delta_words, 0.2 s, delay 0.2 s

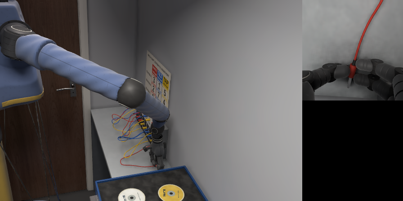R 100 1138 1412, 6 100 1, -31 1 95, 7, tips 0 -16 159, 15 15 160, -15 13 160. Base. Camera 1144, 3 45 89, 100 -6 0

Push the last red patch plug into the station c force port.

R left 1 up 1 near 1 close 7t500506497i500494498m500495498 B500500500
